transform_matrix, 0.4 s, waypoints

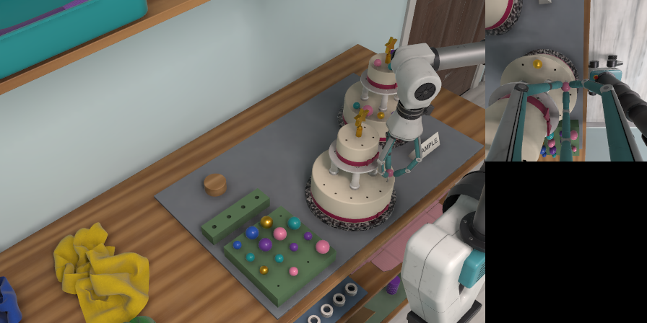R 329 -233 146, 6 2 -100, -83 55 -3, 16, tips 0 -15 199, 12 7 199, -12 7 200. Camera -177 645 1158, 56 -44 -71, -65 -76 -4
matrix: -0.552 -0.832 0.056 0.329 -0.832 0.554 0.025 -0.233 -0.052 -0.033 -0.998 0.146; gripper: 0.016; thumb: 0.000 -0.015 0.199; index: 0.012 0.007 0.199; middle: -0.012 0.007 0.200

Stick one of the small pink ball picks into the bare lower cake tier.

matrix: -0.553 -0.831 0.059 0.330 -0.831 0.555 0.031 -0.233 -0.059 -0.032 -0.998 0.132; gripper: 0.001; thumb: 0.000 -0.011 0.198; index: 0.007 0.004 0.197; middle: -0.007 0.003 0.197
